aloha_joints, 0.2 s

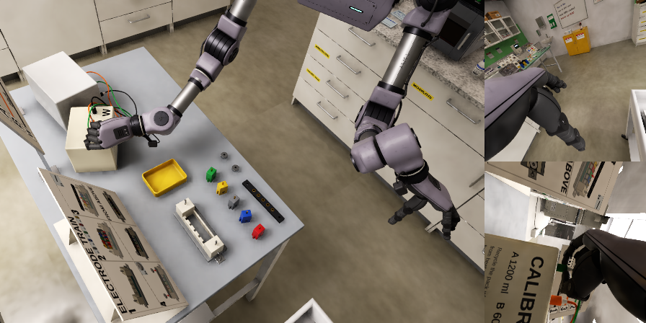R joints 24 9 42 -99 -40 52, 631 -474 150, 14 -93 -33, 97 5 24, 3, tips 12 33 108, 22 57 110, 5 45 63, -12 43 56, -28 40 51. L joints 28 3 94 -48 -109 83, 513 424 324, 21 20 -96, 22 -96 -15, 96, tips 15 12 123, 26 -105 124, 5 -106 125, -16 -106 122, -40 -102 103. Torso joints 655. Base. Camera 1057 148 1012, -56 -18 -81, -47 87 13
[0.495, 0.055, 1.643, -0.846, -1.910, 1.444, 1.00, 0.015, 0.012, 0.123, 0.026, -0.105, 0.124, 0.005, -0.106, 0.125, -0.016, -0.106, 0.122, -0.040, -0.102, 0.103, 0.419, 0.164, 0.733, -1.724, -0.704, 0.907, 0.03, 0.012, 0.033, 0.108, 0.022, 0.057, 0.110, 0.005, 0.045, 0.063, -0.012, 0.043, 0.056, -0.028, 0.040, 0.051, 0.655, 0.000, 0.000, 0.000]

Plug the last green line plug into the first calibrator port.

[0.494, 0.056, 1.643, -0.845, -1.910, 1.444, 1.00, 0.015, 0.012, 0.123, 0.026, -0.105, 0.124, 0.005, -0.106, 0.125, -0.016, -0.106, 0.122, -0.040, -0.102, 0.103, 0.399, 0.143, 0.838, -1.602, -0.709, 0.719, 0.07, 0.012, 0.029, 0.107, 0.022, 0.061, 0.109, 0.005, 0.044, 0.063, -0.012, 0.043, 0.056, -0.028, 0.040, 0.051, 0.655, 0.000, 0.000, 0.000]
